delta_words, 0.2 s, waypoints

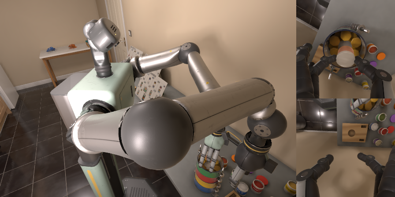R 262 510 289, -1 100 0, 82 0 57, 52, tips 0 -36 145, 23 99 132, 0 34 147, -23 100 132. L 251 649 481, 0 100 0, 58 0 82, 34, tips 0 27 144, 23 -78 145, 0 -25 146, -23 -78 145. Base. Camera 1665, -4 55 84, 100 7 0

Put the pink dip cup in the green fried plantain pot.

R right 0 tipaway 0 open 1t500500500i500504496m500500500r500504496 L left 1 down 7 near 1 tipnear 1 tipright 2 close 15t500468486i500500500m500545474r500500500 B500500500
